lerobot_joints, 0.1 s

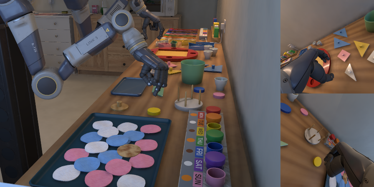R joints -18 22 -5 101 -25 -93 19, 500 -127 71, -3 -20 -98, 99 -14 0, 0, tips 22 46 82, 17 49 125, 6 44 75, -10 40 67, -23 39 60. L joints 77 32 -30 110 31 -100 -10, 380 480 142, 0 0 -100, -94 -35 0, 49, tips 15 -15 124, 24 -79 125, 6 -79 125, -10 -40 66, -21 -39 60. Torso joints 546. Base. Camera 650 -976 384, -21 91 -35, 98 22 -1
{"right_j1.pos": -17.7, "right_j2.pos": 21.6, "right_j3.pos": -5.3, "right_j4.pos": 100.9, "right_j5.pos": -24.6, "right_j6.pos": -93.4, "right_j7.pos": 19.0, "right_grip.pos": 0, "right_thumb_x.pos": 22.4, "right_thumb_y.pos": 45.8, "right_thumb_z.pos": 81.7, "right_index_x.pos": 17.0, "right_index_y.pos": 48.9, "right_index_z.pos": 124.7, "right_middle_x.pos": 6.2, "right_middle_y.pos": 43.6, "right_middle_z.pos": 74.7, "right_ring_x.pos": -10.0, "right_ring_y.pos": 40.0, "right_ring_z.pos": 66.7, "right_little_x.pos": -22.6, "right_little_y.pos": 38.8, "right_little_z.pos": 60.4, "left_j1.pos": 77.3, "left_j2.pos": 31.6, "left_j3.pos": -30.3, "left_j4.pos": 110.3, "left_j5.pos": 31.0, "left_j6.pos": -99.8, "left_j7.pos": -9.6, "left_grip.pos": 51, "left_thumb_x.pos": 14.8, "left_thumb_y.pos": -15.1, "left_thumb_z.pos": 124.4, "left_index_x.pos": 24.1, "left_index_y.pos": -78.5, "left_index_z.pos": 125.1, "left_middle_x.pos": 5.9, "left_middle_y.pos": -78.8, "left_middle_z.pos": 125.2, "left_ring_x.pos": -9.8, "left_ring_y.pos": -40.1, "left_ring_z.pos": 66.0, "left_little_x.pos": -21.0, "left_little_y.pos": -39.4, "left_little_z.pos": 59.8, "t1.pos": 546.1, "forward.pos": 0.0, "left.pos": 0.0, "turn_left.pos": 0.0}

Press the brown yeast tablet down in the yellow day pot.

{"right_j1.pos": -16.3, "right_j2.pos": 22.0, "right_j3.pos": -4.3, "right_j4.pos": 100.8, "right_j5.pos": -24.4, "right_j6.pos": -91.2, "right_j7.pos": 19.2, "right_grip.pos": 0, "right_thumb_x.pos": 21.3, "right_thumb_y.pos": 44.2, "right_thumb_z.pos": 80.4, "right_index_x.pos": 17.4, "right_index_y.pos": 47.8, "right_index_z.pos": 124.8, "right_middle_x.pos": 6.2, "right_middle_y.pos": 43.5, "right_middle_z.pos": 74.6, "right_ring_x.pos": -9.9, "right_ring_y.pos": 40.0, "right_ring_z.pos": 66.6, "right_little_x.pos": -21.7, "right_little_y.pos": 38.7, "right_little_z.pos": 59.8, "left_j1.pos": 77.3, "left_j2.pos": 31.6, "left_j3.pos": -30.4, "left_j4.pos": 110.3, "left_j5.pos": 31.0, "left_j6.pos": -99.8, "left_j7.pos": -9.6, "left_grip.pos": 51, "left_thumb_x.pos": 14.9, "left_thumb_y.pos": -15.0, "left_thumb_z.pos": 124.4, "left_index_x.pos": 24.2, "left_index_y.pos": -79.0, "left_index_z.pos": 125.5, "left_middle_x.pos": 6.4, "left_middle_y.pos": -79.0, "left_middle_z.pos": 125.6, "left_ring_x.pos": -9.9, "left_ring_y.pos": -40.2, "left_ring_z.pos": 65.3, "left_little_x.pos": -21.6, "left_little_y.pos": -39.4, "left_little_z.pos": 59.3, "t1.pos": 546.1, "forward.pos": 0.2, "left.pos": -0.1, "turn_left.pos": 0.0}
